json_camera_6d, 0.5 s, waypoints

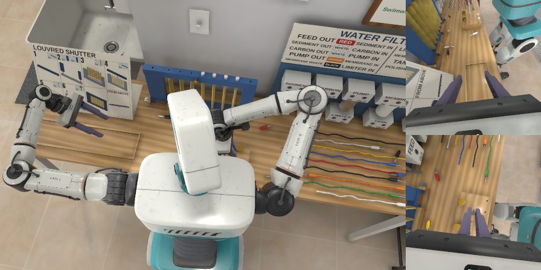R 120 67 1294, 29 43 85, -13 90 -42, 12. L -406 -36 1331, 66 41 64, -15 90 -42, 70. Base. Camera 2106, 0 -42 -91
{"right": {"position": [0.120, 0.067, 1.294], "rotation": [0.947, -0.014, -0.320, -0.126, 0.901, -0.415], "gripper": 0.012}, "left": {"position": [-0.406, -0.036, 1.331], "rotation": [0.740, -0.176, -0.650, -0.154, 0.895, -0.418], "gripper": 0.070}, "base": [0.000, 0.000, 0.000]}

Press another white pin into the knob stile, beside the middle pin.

{"right": {"position": [0.061, -0.055, 1.238], "rotation": [0.891, -0.452, -0.043, 0.402, 0.829, -0.389], "gripper": 0.000}, "left": {"position": [-0.406, -0.037, 1.332], "rotation": [0.740, -0.176, -0.649, -0.154, 0.895, -0.418], "gripper": 0.070}, "base": [0.000, 0.000, 0.000]}
